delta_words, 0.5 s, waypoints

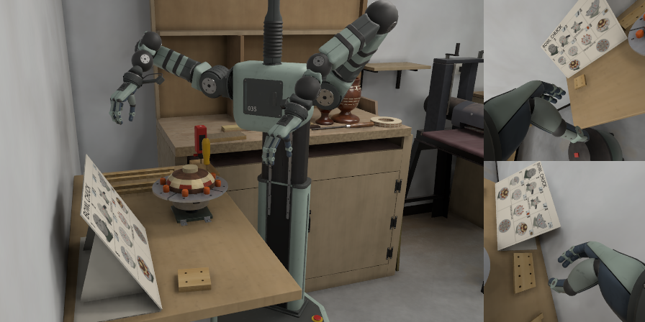R -374 329 1405, -1 100 0, -60 -1 -80, 32, tips 13 17 104, 20 61 106, 5 61 105, -8 34 55. L 100 373 1158, 1 100 0, 75 -1 66, 78, tips 13 6 104, 17 -84 105, 4 -85 105, -11 -84 102. Base. Camera 654, 0 32 95, 100 -1 0

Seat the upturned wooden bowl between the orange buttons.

R right 1 open 1t500500500m500500500r500500500 L right 106 up 27 near 52 ccw 22 tipright 1 close 1t500500500i500500500m500500500r500500500 B500500500
